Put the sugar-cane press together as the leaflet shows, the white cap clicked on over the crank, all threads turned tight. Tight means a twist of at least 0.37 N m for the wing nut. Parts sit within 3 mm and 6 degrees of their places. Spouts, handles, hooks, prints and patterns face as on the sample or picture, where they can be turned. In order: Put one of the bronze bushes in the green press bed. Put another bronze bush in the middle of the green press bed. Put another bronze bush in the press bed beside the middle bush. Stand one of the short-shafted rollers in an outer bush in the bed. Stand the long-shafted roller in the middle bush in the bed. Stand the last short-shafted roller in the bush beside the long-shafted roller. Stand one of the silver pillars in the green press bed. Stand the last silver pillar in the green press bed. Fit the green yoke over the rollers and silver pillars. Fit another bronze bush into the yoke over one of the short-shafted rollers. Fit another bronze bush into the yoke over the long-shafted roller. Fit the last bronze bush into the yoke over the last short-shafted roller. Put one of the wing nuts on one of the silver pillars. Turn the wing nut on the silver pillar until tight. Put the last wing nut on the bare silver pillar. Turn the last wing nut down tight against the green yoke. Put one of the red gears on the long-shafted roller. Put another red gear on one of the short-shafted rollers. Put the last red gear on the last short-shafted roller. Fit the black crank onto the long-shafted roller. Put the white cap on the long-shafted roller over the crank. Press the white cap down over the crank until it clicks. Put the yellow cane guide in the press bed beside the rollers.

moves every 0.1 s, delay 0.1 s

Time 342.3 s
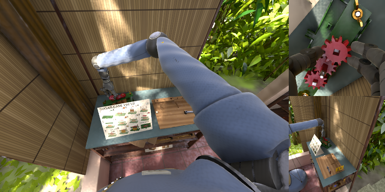C546 R421669411500600497417501555048t500463677i515536678m485531678e518543380 E487546

R499504498e496506499
R499503498
R500504499
R500505499
R499506498
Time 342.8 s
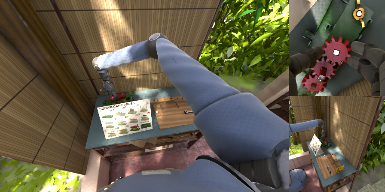C546 R421673411500600497417501555048t500463677i515536678m485531678e518545380 E487546

R499504499
R500502499
R500500498
hold
hold
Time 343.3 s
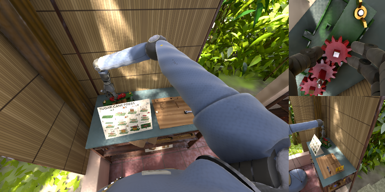C546 R421674411500600497417501555048t500463677i515536678m485531678e518546381 E487546

R499501499t500507499i500493498m500497499
Rt500502500i500498500m500499500
Rt500499500i500501500m500501500
Rt500498500i500502500m500502500
Rt500497500i500503500m500504500
Rt500496500i500504500m500505500
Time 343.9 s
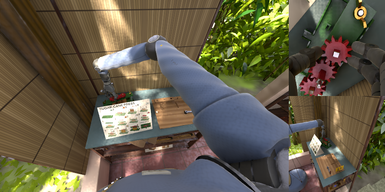C546 R421674411500600497417501555052t500461677i515537678m485532678e517546381 E487546

Rt500494500i500505500m500510500
Rt500497500i500503500m500508500
Rm500505500
hold
hold
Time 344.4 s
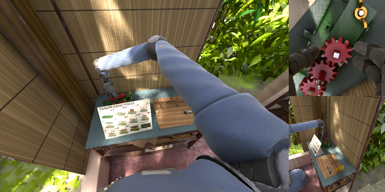C546 R421675411500600497417501555064t500456677i515542678m485542678e517546381 E487546

hold
R500494498
R500489498
R502480499
R506473499500501500500t500504500i500496500m500496500
R518467498500503501500t500512500i500488500m500488500e520480504
R531466497500505501500t500512500i500488500m500488500
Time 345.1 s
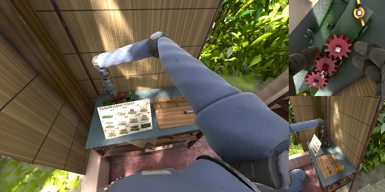C546 R423667411499600497417501556062t500456677i515541678m485542678e521542381 E487546

R541469498499507501500t500512500i500488500m500488500
R549478498499507500500t500504499i500497500m500498500
R553488500499507500500t500513496i500490497m500491497e553494505
R554497501499507500500t500502500i500499500m500499500e552497503
R554506501499506500500t500510497i500492498m500492498e551505502
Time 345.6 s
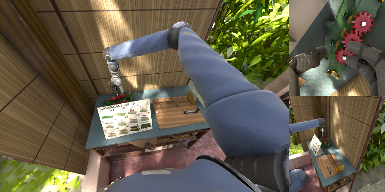C546 R448655411497600497425500566028t500475675i515525677m485526677e553533385 E487546

R553511501499505500500t500498502i500500502m500500502e551508500
R553513501499506500500t500505499i500496499m500497499e550510498
R554513502500506500500t500512496i500491497m500491497e549510496
R554512502500506500500t500497501i500502500m500500501e549509494
R553512501500506501500m500503502e547509492
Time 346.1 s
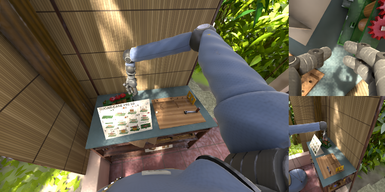C546 R475661412496600497432499573017t500481674i515520676m485521676e575536384 E487546

R553512500499506501500e547508490
R554512501500506500500
R553513500500506500500i500501501
R553513498500505501500
R553512497500505501500e546507482
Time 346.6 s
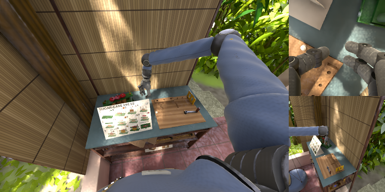C546 R507669413494600497442498581028t500474676i515525678m485524678e608542375 E487546

R554512496500506500500
R553512494499507500500
R553513493499507500500e542510478
R553513493499507501500e541507476
R553512492500507501500
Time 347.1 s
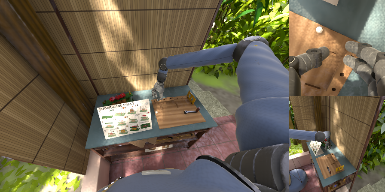C546 R533676411492600497451498587028t500474676i515525678m485524678e627544366 E487546

R553512490500507500500
R552512489499507500500
R552512488499507501500e536508470
R552513487500507501500e536506468
R553512487500507500500e532509468
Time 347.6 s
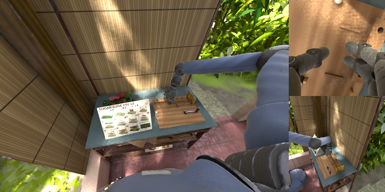C546 R562683407490599497463499593028t500474676i515525678m485524678e648549350 E487546

R552512487499507500500e531508469
R552512487499507501500e528508467
R552512487500506501500e528507466
R552513487500506500500e525507469
R549512488500505500500
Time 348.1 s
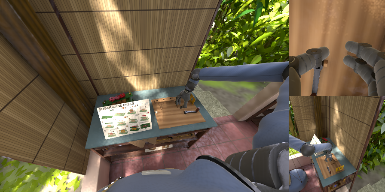C546 R593692400488599498476499597028t500474676i515525678m485524678e668553328 E487546

R544511489499504500500
R537510490499504500500
R527509493500505500500
R518508495500504500500
R512505497500503500500
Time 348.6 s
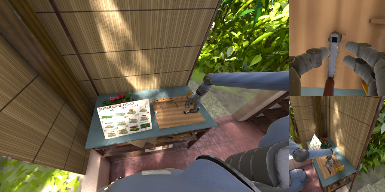C546 R612698396487599498484500599028t500474676i515525678m485524678e674555319 E487546

R508503498500502500500
R504501498500502500500
R502500498
R501499498
hold
